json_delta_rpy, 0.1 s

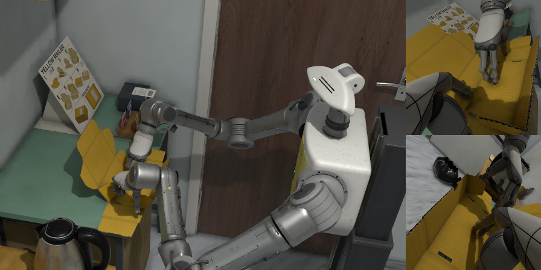R 658 -185 15, 16 2 -99, 10 99 3, 104, tips 9 -9 133, 25 113 135, 7 112 135, -11 43 71. L 643 -11 46, 0 -8 -100, -74 67 -6, 104, tips 9 10 133, 25 -112 135, 6 -113 135, -11 -44 72. Base. Camera 273 1370 1347, 9 -81 -58, -98 -16 8

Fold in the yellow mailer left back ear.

{"left": {"position": {"x": -2.3, "y": 8.3, "z": 1.1}, "rotation": {"roll": -1.0, "pitch": 0.8, "yaw": 3.8}}}
